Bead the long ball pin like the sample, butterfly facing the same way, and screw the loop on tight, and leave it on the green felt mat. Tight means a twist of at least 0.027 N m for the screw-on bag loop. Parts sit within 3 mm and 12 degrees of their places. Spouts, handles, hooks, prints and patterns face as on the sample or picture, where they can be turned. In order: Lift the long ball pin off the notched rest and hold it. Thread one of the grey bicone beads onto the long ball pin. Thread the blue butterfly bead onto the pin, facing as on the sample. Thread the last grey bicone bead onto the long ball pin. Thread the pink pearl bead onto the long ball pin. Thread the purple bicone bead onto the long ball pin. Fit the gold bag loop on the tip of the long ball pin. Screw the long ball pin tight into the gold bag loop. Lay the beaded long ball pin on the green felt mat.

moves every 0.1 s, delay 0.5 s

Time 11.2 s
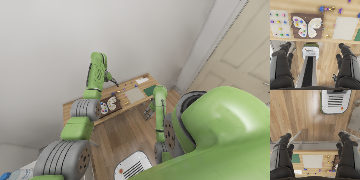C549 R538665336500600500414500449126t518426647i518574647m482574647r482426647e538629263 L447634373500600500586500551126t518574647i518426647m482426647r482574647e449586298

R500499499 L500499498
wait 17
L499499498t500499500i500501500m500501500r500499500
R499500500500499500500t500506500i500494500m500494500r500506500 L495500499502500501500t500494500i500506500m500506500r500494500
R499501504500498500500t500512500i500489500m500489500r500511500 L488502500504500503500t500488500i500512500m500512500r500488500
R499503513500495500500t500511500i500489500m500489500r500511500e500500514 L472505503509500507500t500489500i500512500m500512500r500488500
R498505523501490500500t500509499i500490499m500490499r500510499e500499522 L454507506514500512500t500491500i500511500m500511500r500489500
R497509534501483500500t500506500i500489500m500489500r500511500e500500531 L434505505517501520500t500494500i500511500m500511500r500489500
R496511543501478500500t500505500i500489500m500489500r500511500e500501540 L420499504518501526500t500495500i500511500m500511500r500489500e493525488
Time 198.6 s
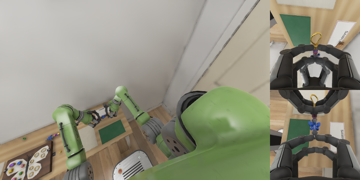C549 R448668332453584473446496584002t518491631i518509631m482505629r482495629e524615286 L431664320538590523447500585006t519512632i518490631m482494630r482506630e441635241

Rt500498500i500502500m500501500 Li499508496
Rt500497499i500503499m500501499r500499499 Lt500494495i499509495m500506496
Rt500495500i500505500m500506500r500494500 Lt500494496i499509495r500494496
Rt500491500i500509500m500511500r500489500 Li499509495
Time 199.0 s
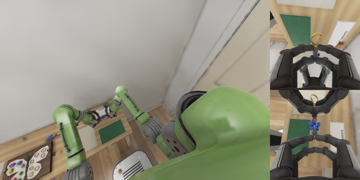C549 R448668332452584473446496584003t518490632i518509631m482505630r482494630e524615286 L431664320538590523447500585006t519512631i518490632m482494630r482506630e441635241

Rt500494499i500507500 Li499509495m500506497r500494497
Rm500507501
Rr500497501
Rr500498500
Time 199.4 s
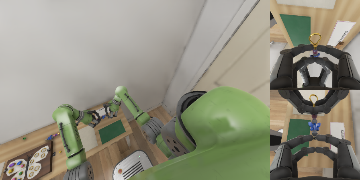C549 R448668332453584473446496584009t518487631i518512631m482508630r482492630e524615286 L431664320537590523447500585005t518511630i518489633m482494630r482506630e441635241

Rr500499500
Lt500495497i499509495
hold
hold
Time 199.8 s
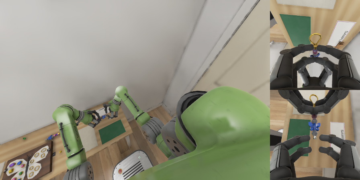C549 R448668332453584473446496584022t518481630i518519631m482518631r482482631e524615287 L431664320537590523447500585006t518511630i518489633m482494630r482506630e441635241

hold
R502497500 L499499498i499509494
R505492502 L497500496i499509494
R510482507 L498504492i499509494
R513475512e500496507 L502510488i499509495
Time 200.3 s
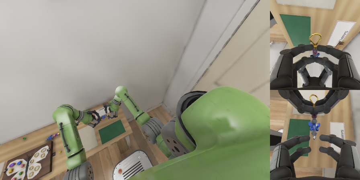C549 R448668332453584473446496584022t518481630i518519631m482519631r482481630e524615286 L431664320537590523447500585006t518511631i518489633m482494630r482506630e441635241

R507478522e494497517 L514519486500501499500i499509495e510509484
R500487529e488496526 L526527487501502498500i499509495e514510478
R496494525 L534531488502503497500i499509494
R498499514 L536534488502503497500i499509494
R499499505 L533535487502502497500i499511493m500507496r500493496
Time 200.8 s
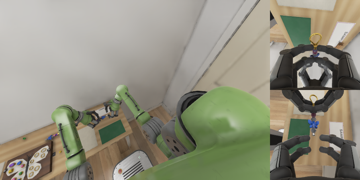C549 R451663334452584473446496584022t518481630i518519631m482519631r482481630e525613287 L431665318537590524447500585006t518511631i518489632m482494630r482506630e442637239

L527535486501502498500t500493496i499512492m500509495r500491495
L518532488t500492496i499514492m500510494r500490494
L509525492t500491495i499515490m500511493r500489493
L503516495t500490494i499516489m500513492r500487492
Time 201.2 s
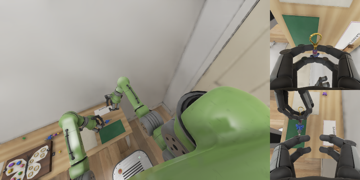C549 R451658344453584473446497584022t518481630i518519631m482519631r482481630e521611295 L441676313541588524450500587006t518511631i518489632m482494630r482506630e448640229

L501508498i499517488m500513491r500487491
Lt500493496i499513492m500509495r500491495
L500500499t500495497i499509494m500506497r500494497
Li499509494
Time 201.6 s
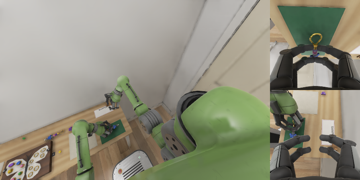C549 R451658345453584473446496584022t518481630i518519631m482519631r482481630e521611296 L451690309543587523452500588006t518511631i518490632m482494630r482506630e451643222

Li499509494
Li499509494
Lt500497498i499506496m500504498r500496498
Lt500499499i500502499m500501499r500499499
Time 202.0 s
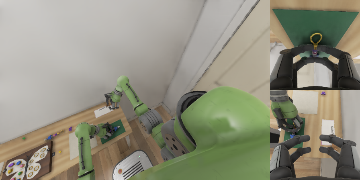C549 R451658345453584473446496584022t518481630i518519631m482519631r482481630e521611296 L451693308543587523452500588006t518511631i518490632m482494630r482506630e452643221

Lt500501500i500499500m500499500r500501500
Lt500502500i500498500m500499500r500501500
Lt500503500i500497500m500498500r500502500
Lt500503500i500497500m500497500r500503500
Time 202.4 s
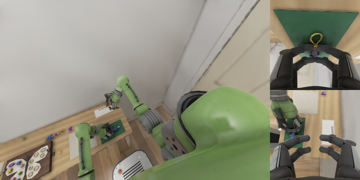C549 R451658345453584473446496584022t518481630i518519631m482519631r482481630e521611296 L451693308543587524452500588006t518511631i518490632m482494630r482506630e452643221

Lt500506500i500494500m500491500r500509500
Lt500508500i500491499m500488500r500512500
Lt500505500i500493499m500490500
Li500496499m500494500r500506500
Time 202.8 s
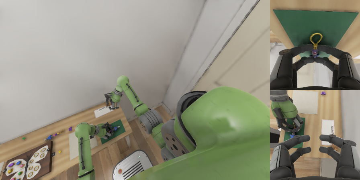C549 R451658345453584473446496584022t518481630i518519631m482519631r482481630e521611296 L451693308543587524452500588009t518513631i518488632m482493631r482508631e452643221

Lm500497500
hold
hold
hold
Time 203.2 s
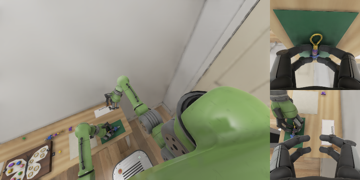C549 R451658345453584473446496584022t518481630i518519631m482519631r482481630e521611296 L451693308543587524452500588023t518520631i518481631m482483630r482517630e452643221

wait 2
L501498499
L501494499
L499486499
L497479498
L494471495
L491466494
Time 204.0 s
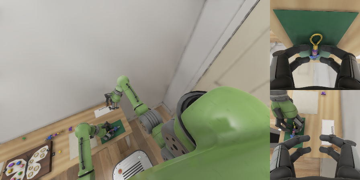C549 R451658345453584473446496584022t518481630i518519631m482519631r482481630e521611296 L451693308543587524452500588026t518521631i518479631m482479631r482521631e452643221

L491468494
L492474495
L495483496
L498491498
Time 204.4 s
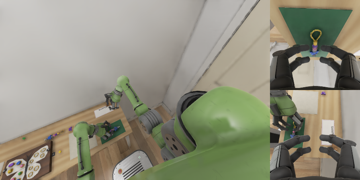C549 R451658345453584473446496584022t518481630i518519631m482519631r482481630e521611296 L450687307543587524452500588026t518521631i518479631m482479631r482521631e452642221

L500497499
hold
hold
hold
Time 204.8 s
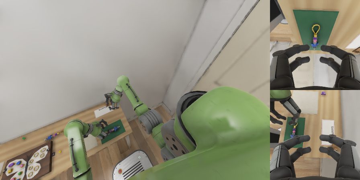C549 R451658345453584473446496584022t518481630i518519631m482519631r482481630e521611296 L447674305543587524452500588026t518521631i518479631m482479631r482521631e451640223

hold
hold
hold
hold
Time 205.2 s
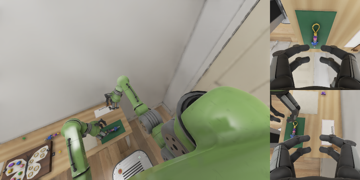C549 R451658345453584473446496584022t518481630i518519631m482519631r482481630e521611296 L447673305543587524452500588026t518521631i518479631m482479631r482521631e451639223

hold
hold
hold
hold
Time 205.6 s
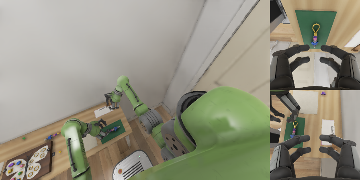C549 R451658345453584473446496584022t518481630i518519631m482519631r482481630e521611296 L447673305543587524452500588026t518521631i518479631m482479631r482521631e451640223

hold
hold
hold
hold
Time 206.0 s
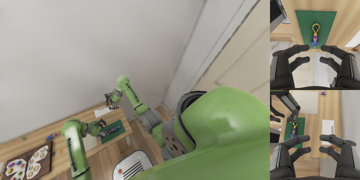C549 R451658345453584473446496584022t518481630i518519631m482519631r482481630e521611296 L447673305543587524452500588026t518521631i518479631m482479631r482521631e451640223

done
